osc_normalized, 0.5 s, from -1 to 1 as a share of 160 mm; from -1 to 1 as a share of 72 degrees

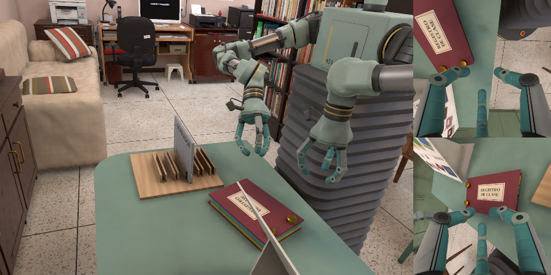R 456 146 154, 18 65 -74, -19 -71 -68, 31, tips 0 -23 146, 20 12 146, -20 12 147. L 354 297 166, 0 0 -100, -85 -52 0, 51, tips 0 33 147, 29 -17 147, -29 -17 146. Base. Camera 860 791 567, -32 -83 -46, -94 33 7

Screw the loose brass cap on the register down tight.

[-0.002, -0.002, 0.003, 0.000, 0.000, 0.000, 0.56, 0.000, 0.000, 0.000, 0.000, 0.000, 0.000, 0.000, 0.000, 0.000, 0.000, 0.005, 0.005, 0.000, 0.000, 0.000, 0.29, 0.000, 0.000, 0.000, 0.000, 0.000, 0.000, 0.000, 0.000, 0.000, 0.000, 0.000, 0.000]
